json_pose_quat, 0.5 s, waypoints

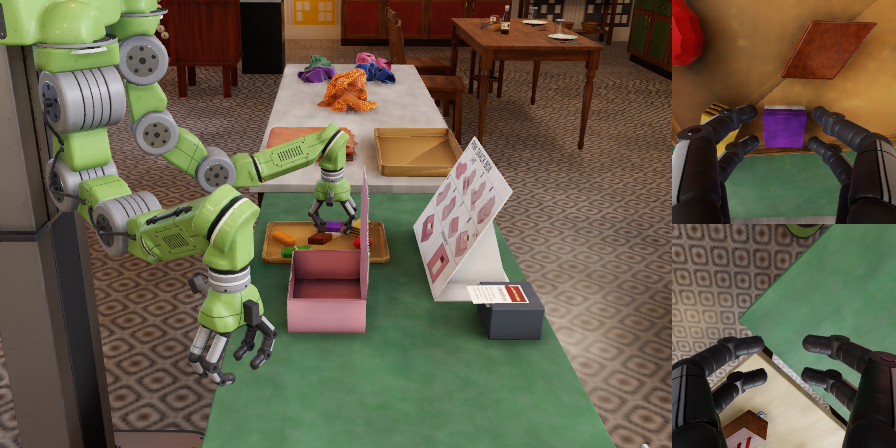R 366 -502 160, 0 0 -100, 64 76 0, 34, tips 18 -25 131, 18 25 130, -18 25 131, -18 -25 131. L 513 394 24, 2 17 -98, -99 11 0, 55, tips 19 36 146, 18 -35 147, -18 -35 146, -18 35 146. Base. Camera 515 -1437 797, 0 92 -39, 100 0 1
{"right": {"position": [0.366, -0.502, 0.160], "rotation": [0.000, 0.343, 0.939, 0.001], "gripper": 0.034, "thumb": [0.018, -0.025, 0.131], "index": [0.018, 0.025, 0.130], "middle": [-0.018, 0.025, 0.131], "ring": [-0.018, -0.025, 0.131]}, "left": {"position": [0.513, 0.394, 0.024], "rotation": [0.067, -0.665, 0.742, 0.057], "gripper": 0.055, "thumb": [0.019, 0.036, 0.146], "index": [0.018, -0.035, 0.147], "middle": [-0.018, -0.035, 0.146], "ring": [-0.018, 0.035, 0.146]}, "base": [0.000, 0.000, 0.000]}

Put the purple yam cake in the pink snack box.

{"right": {"position": [0.366, -0.503, 0.161], "index": [0.018, 0.024, 0.131], "middle": [-0.018, 0.024, 0.131]}, "left": {"gripper": 0.040, "thumb": [0.019, 0.027, 0.147], "index": [0.018, -0.027, 0.147], "middle": [-0.018, -0.027, 0.146], "ring": [-0.018, 0.027, 0.146]}, "base": [-0.001, 0.000, 0.000]}
